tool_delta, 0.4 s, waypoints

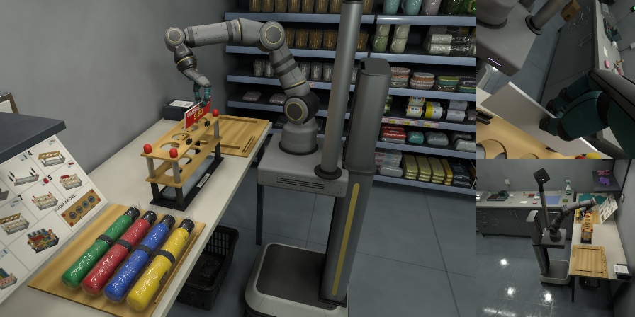R -127 376 1001, -9 99 -6, 81 4 -58, 1, tips 13 30 104, 18 42 105, 4 46 105. Base. Camera 1524, -1 51 86, 100 2 0

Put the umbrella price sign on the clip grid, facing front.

R496508520499499486499t502508498i499493497m500499500 B500500500
